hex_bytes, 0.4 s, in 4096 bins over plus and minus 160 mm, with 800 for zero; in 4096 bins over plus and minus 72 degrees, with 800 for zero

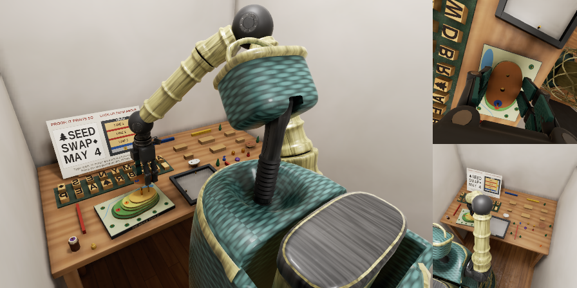R -248 609 806, 0 100 0, 65 0 -76, 61. Base. Camera 740, 2 49 87, 100 -5 0

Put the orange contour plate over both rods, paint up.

70A87E8B38088007F2918800800800
